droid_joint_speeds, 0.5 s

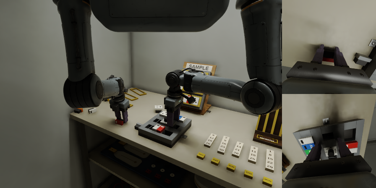R joints -18 13 -32 111 -24 -89 -2, 238 -81 68, 1 0 -100, -87 49 -1, 55. L joints -23 -6 -4 103 9 -70 147, 322 184 18, 17 -8 -98, -42 -91 0, 35. Torso joints 595. Base. Camera -560 -12 500, 93 10 -35, 10 -99 -1

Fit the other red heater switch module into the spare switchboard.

[-0.01, -0.03, 0.02, 0.04, -0.01, -0.05, -0.02, 0.77, 0.00, 0.00, 0.00, 0.00, 0.00, 0.00, 0.00, 1.00, 0.000, 0.000, 0.000, 0.000]
